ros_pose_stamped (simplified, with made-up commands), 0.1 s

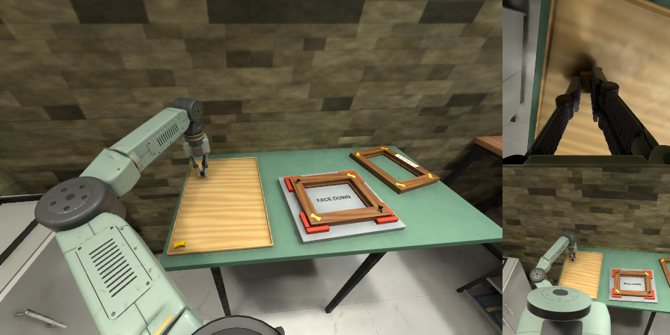R 817 71 31, 0 0 -100, 18 -98 0, 12. Base. Camera 240 -16 490, 77 -15 -62, -19 -98 0
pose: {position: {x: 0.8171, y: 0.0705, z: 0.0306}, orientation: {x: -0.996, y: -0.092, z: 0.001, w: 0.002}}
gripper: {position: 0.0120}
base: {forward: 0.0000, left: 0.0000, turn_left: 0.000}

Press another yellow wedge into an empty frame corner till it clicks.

pose: {position: {x: 0.8149, y: 0.0639, z: 0.0586}, orientation: {x: -0.996, y: -0.086, z: 0.001, w: 0.002}}
gripper: {position: 0.0070}
